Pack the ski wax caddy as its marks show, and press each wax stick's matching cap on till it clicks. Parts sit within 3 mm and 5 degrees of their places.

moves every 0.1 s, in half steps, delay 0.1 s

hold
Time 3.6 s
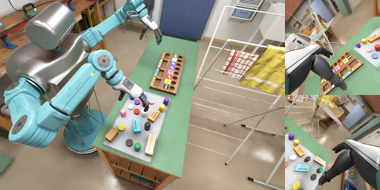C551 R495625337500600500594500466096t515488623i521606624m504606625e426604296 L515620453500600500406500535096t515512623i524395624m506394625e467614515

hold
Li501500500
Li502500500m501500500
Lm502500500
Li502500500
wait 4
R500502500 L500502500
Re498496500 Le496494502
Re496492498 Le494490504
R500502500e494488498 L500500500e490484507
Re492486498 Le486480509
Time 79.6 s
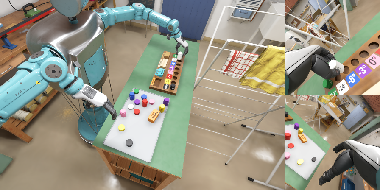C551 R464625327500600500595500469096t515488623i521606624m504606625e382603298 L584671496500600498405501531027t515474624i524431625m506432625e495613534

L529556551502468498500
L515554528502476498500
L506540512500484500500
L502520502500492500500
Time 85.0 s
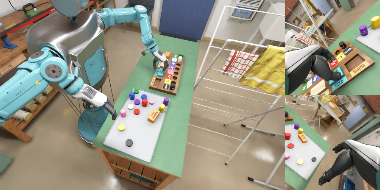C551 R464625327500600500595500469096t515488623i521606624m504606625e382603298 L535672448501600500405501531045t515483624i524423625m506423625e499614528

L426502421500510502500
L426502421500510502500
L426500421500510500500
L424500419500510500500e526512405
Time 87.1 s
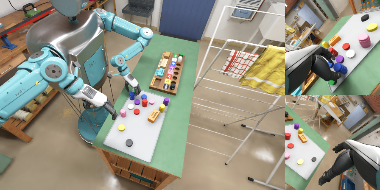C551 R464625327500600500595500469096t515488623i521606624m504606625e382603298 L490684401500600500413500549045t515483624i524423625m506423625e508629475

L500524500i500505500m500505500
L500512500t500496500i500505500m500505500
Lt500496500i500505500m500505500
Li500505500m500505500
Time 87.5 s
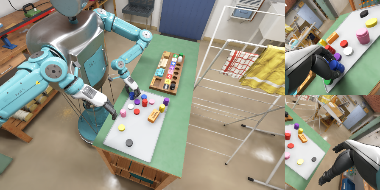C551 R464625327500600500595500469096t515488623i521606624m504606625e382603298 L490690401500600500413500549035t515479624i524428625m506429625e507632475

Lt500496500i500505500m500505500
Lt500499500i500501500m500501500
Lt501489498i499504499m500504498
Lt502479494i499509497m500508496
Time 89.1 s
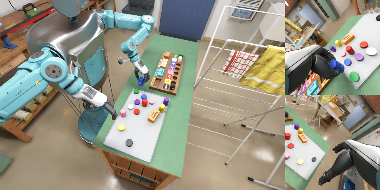C551 R464625327500600500595500469096t515488623i521606624m504606625e382603298 L507668417499600500413500549027t516475624i524432625m506433625e511617496

L584500578e470486603
L584502578e466488593
L582500578e464488581
L582498578e463488569
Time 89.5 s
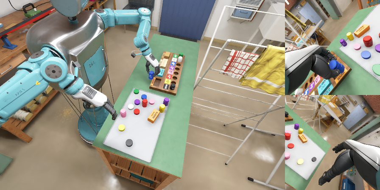C551 R464625327500600500595500469096t515488623i521606624m504606625e382603298 L524668434499600500413499549027t516475624i524432625m506433625e505614517

L582500578e463490563
L584500578e467492551
L583500576e471494541
L581500576e477494530
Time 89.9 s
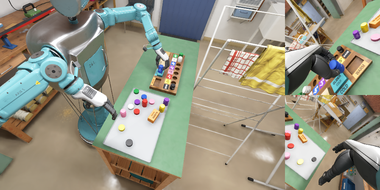C551 R464625327500600500595500469096t515488623i521606624m504606625e382603298 L542668450499600500413499549027t516475624i524432625m506433625e498611531

L582500578e480494524
L582500578500498498500e486496516
L584500578e492500508
L582502578
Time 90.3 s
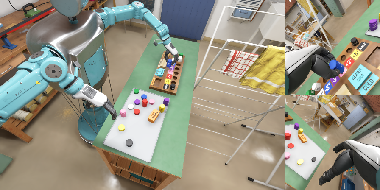C551 R464625327500600500595500469096t515488623i521606624m504606625e382603298 L559668467500600500413500549027t516475624i524432625m506433625e494610536

L581508576
L581514574
L573532569
L561552559
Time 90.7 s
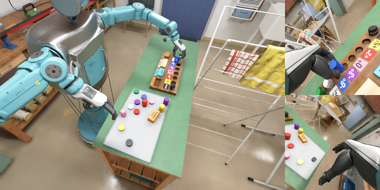C551 R464625327500600500595500469096t515488623i521606624m504606625e382603298 L576670483500600499413500549027t516475624i524432625m506433625e495612534

L541560541
L520552522e512518482
L508534508t501475492i498515496
L502514502t500478494i498513497m500510497
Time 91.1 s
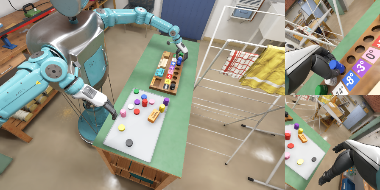C551 R464625327500600500595500469096t515488623i521606624m504606625e382603298 L584682490500600500413500549027t516475624i524432625m506433625e498617529

Lt500483495i498511497m501508497
hold
hold
L500500500
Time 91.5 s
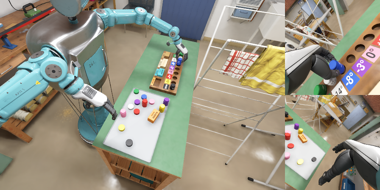C551 R464625327500600500595500469096t515488623i521606624m504606625e382603298 L584682490500600500413500549028t514476624i524432625m507433625e499617528

L500502500498500500500
L498506500
L498508500
L500510500
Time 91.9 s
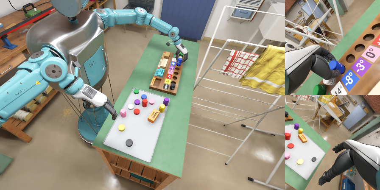C551 R464625327500600500595500469096t515488623i521606624m504606625e382603298 L584684490500600499413501549028t514476624i524432625m507433625e498618529

L500510500
L500510500t502482495
L500510500
L500510500
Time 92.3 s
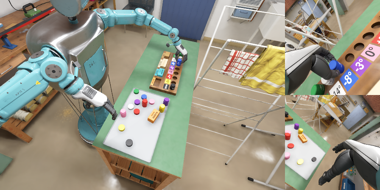C551 R464625327500600500595500469096t515488623i521606624m504606625e382603298 L584686490500600499413501549028t514476624i524432625m507433625e499619528

L500510500
L500510500
L500510500
L500510500
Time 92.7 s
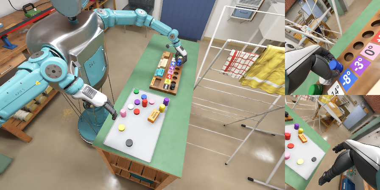C551 R464625327500600500595500469096t515488623i521606624m504606625e382603298 L584688490500600499413501549028t514476624i524432625m507433625e499620528

Lt503481496i499510498
hold
hold
Lt501491498i499505499m500504499
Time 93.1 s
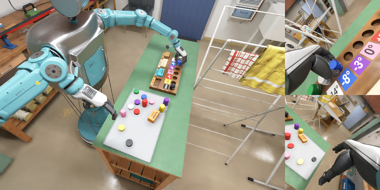C551 R464625327500600500595500469096t515488623i521606624m504606625e382603298 L584689490500600499413501549028t515476624i524432626m507433625e499620527

Lt499499500i500501500m500501500
L500498500t499500500i499500500m500500499
Lt499501500i500499500m500499500
L500500500t500501499i500498499m500498499
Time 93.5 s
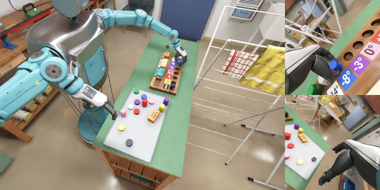C551 R464625327500600500595500469096t515488623i521606624m504606625e382603298 L584688490500600499413501549031t515478625i524431626m507432625e499620527

Lt500502499i500498499m500498500
Lt500505500i500495500m500493500
Lt500504500
Lt500502500m500496500
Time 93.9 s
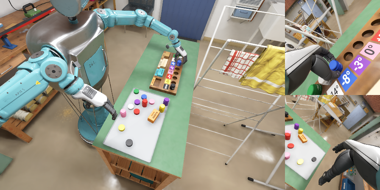C551 R464625327500600500595500469096t515488623i521606624m504606625e382603298 L584688490500600499413501549038t515481624i524427625m507428625e499620527

L500498500t501501500i500497500m500498500
L498484498t501501500i500497500m500498500
L496466492
L489450468
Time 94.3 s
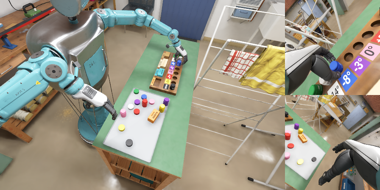C551 R464625327500600500595500469096t515488623i521606624m504606625e382603298 L583686490500600499413501549044t515483624i524424626m507424625e499620528

L481442442
L470452419e506470498
L464470403
L462486395
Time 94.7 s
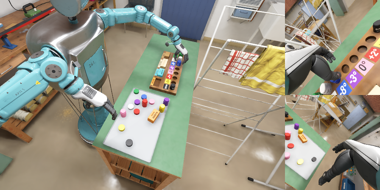C551 R464625327500600500595500469096t515488623i521606624m504606625e382603298 L579676477500600499413501549045t515483624i524423626m507423625e499614529

L460494393
L460500393
L460500393e525498454
L462500393e527498445
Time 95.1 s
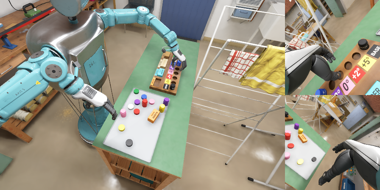C551 R464625327500600500595500469096t515488623i521606624m504606625e382603298 L570675454500600499413501549045t515483624i524423626m507423625e503614523

L462500393500502500500e525500444
L460500395
L460500395
L462500393
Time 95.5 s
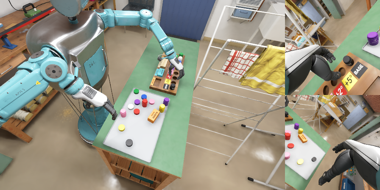C551 R464625327500600500595500469096t515488623i521606624m504606625e382603298 L562675432500600499413501549045t515483624i524423626m507423625e508614511

L462500393e518502416
L462502395
L460502395502500500500
L462508399
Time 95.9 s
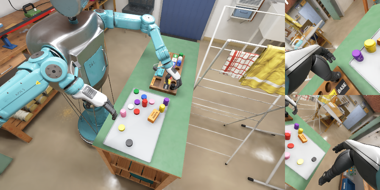C551 R464625327500600500595500469096t515488623i521606624m504606625e383603298 L554675409500600500413500549045t515483624i524423626m507423625e512615493

L466512409
L477518434e493510438
L485520460e493508462
L494514484e498504482
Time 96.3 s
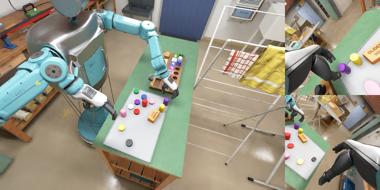C551 R464625327500600500595500469096t515488623i521606624m504606625e382603298 L547678391500600500413500549045t515483624i524423626m507423625e511618475

L498506496
hold
hold
L500514502
L500528502
